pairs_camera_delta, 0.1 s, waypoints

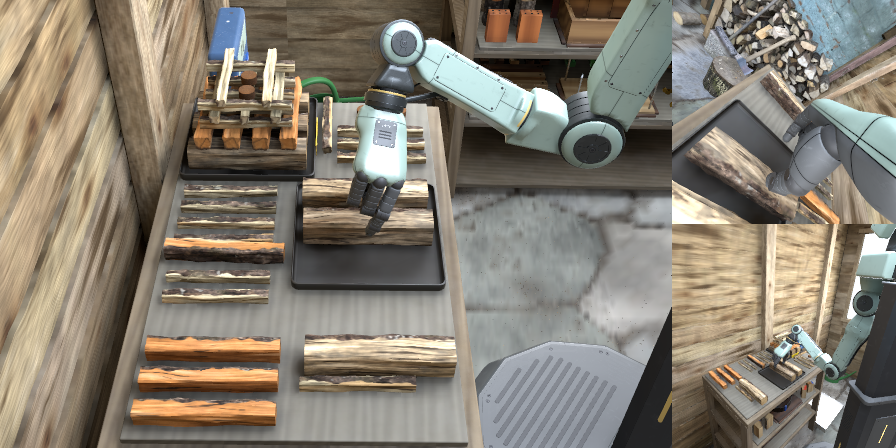R 56 -24 1339, -24 70 67, 0 69 -72, 40, tips 20 15 149, 20 96 150, 8 53 88, -13 48 78. Base. Camera 1015, 1 -73 -69

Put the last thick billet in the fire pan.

position x=+3 y=+53 z=-77 rotation rx=-0.1 ry=+2.4 rz=-2.5 grip=+1 thumb thumb_x=+0 thumb_y=-1 thumb_z=+0 index index_x=+0 index_y=+1 index_z=+0 middle middle_x=+0 middle_y=+0 middle_z=+1 ring ring_x=+0 ring_y=+0 ring_z=+1
